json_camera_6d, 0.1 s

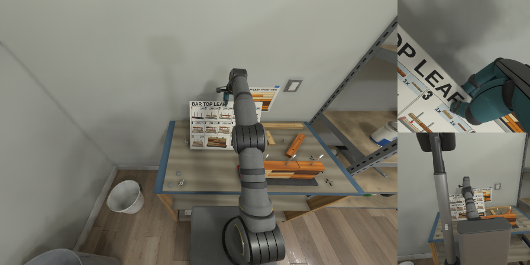R 155 -163 768, 0 76 65, 2 -65 76, 0, tips 13 34 103, 17 43 104, 6 44 104. Base. Head 0 47. Camera 713, 0 -68 -73
{"arm": {"position": [0.155, -0.163, 0.768], "rotation": [-1.000, -0.012, 0.010, 0.015, -0.649, 0.761], "gripper": 0.000, "thumb": [0.013, 0.034, 0.103], "index": [0.017, 0.043, 0.104], "middle": [0.006, 0.044, 0.104]}, "base": [0.000, 0.000, 0.000], "head": [0.000, 0.819]}

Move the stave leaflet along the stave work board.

{"arm": {"position": [0.155, -0.157, 0.749], "rotation": [-1.000, -0.011, 0.011, 0.015, -0.615, 0.789], "gripper": 0.000, "thumb": [0.016, 0.058, 0.091], "index": [0.016, 0.025, 0.095], "middle": [0.004, 0.035, 0.099]}, "base": [0.000, 0.000, 0.000], "head": [0.000, 0.819]}
